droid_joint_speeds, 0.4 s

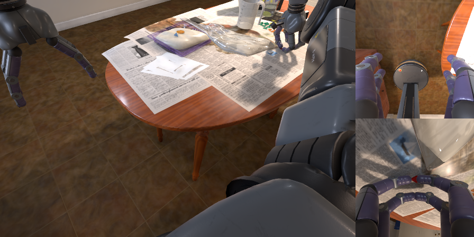R joints -62 117 -18 21 -19 72 147, 442 -963 7, -9 -24 -97, 89 -46 4, 10, tips 22 -15 156, 22 13 157, -22 7 157, -22 -7 157. L joints 107 18 -93 72 -75 97 -36, 615 -49 159, 0 0 -100, 0 -100 0, 151, tips 22 88 176, 22 -88 176, -22 -88 176, -22 88 176. Torso joints 404. Camera 111 -49 472, 51 -41 -76, -62 -78 0

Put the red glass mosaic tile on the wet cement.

[0.07, 0.01, -0.03, -0.04, -0.02, 0.08, -0.02, 1.00, 0.000, 0.000, 0.000, 0.000, 0.000, 0.000, 0.000, 0.000, 0.000, 0.000, 0.000, 0.000, 0.00, 0.00, 0.00, 0.00, 0.00, 0.00, 0.00, 0.00, 0.000, 0.000, 0.000, 0.000, 0.000, 0.000, 0.000, 0.000, 0.000, 0.000, 0.000, 0.000, 0.000]
